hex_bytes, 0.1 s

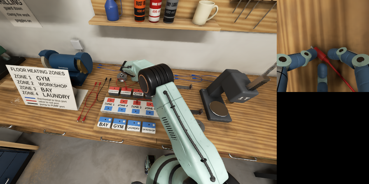R 19 657 597, 39 85 36, -62 53 -58, 22, tips 0 -20 147, 17 8 146, -16 8 146. Base. Camera 675, 0 82 58, 100 0 0

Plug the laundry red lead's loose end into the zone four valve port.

800800800800800800FFF8008008007D77F07D183B7E17C2800800800
